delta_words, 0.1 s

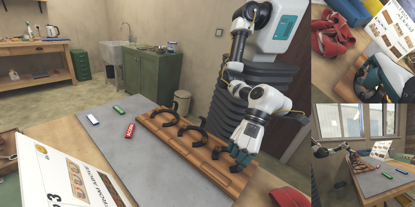R 301 394 323, -1 100 1, -61 0 -79, 18, tips 15 24 124, 15 70 125, 6 43 74, -10 42 64, -21 40 58. Base. Camera 447, 2 50 87, 100 -5 0

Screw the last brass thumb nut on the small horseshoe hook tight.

R right 1 near 2 tipaway 2 ccw 9 tipleft 4 open 1t500500500i500500500m500501499r500500501l500500500 B500500500
